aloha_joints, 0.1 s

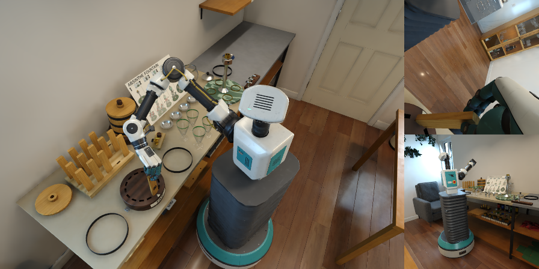R joints -15 131 110 0 51 42, 450 -209 1000, 35 19 -92, -37 93 5, 9, tips 15 35 125, 21 59 126, 5 59 125, -10 40 66, -22 39 60. Torso joints 229. Base. Camera 632 333 1857, -44 -51 -74, -78 62 3
[-0.263, 2.287, 1.915, -0.007, 0.885, 0.739, 0.10, 0.015, 0.035, 0.125, 0.021, 0.059, 0.126, 0.005, 0.059, 0.125, -0.010, 0.040, 0.066, -0.022, 0.039, 0.060, 0.229, 0.000, 0.000, 0.000]

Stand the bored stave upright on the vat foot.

[-0.293, 2.266, 1.900, 0.008, 0.895, 0.709, 0.00, 0.015, 0.044, 0.122, 0.021, 0.054, 0.124, 0.004, 0.055, 0.123, -0.010, 0.040, 0.066, -0.022, 0.039, 0.059, 0.229, 0.000, 0.000, 0.000]
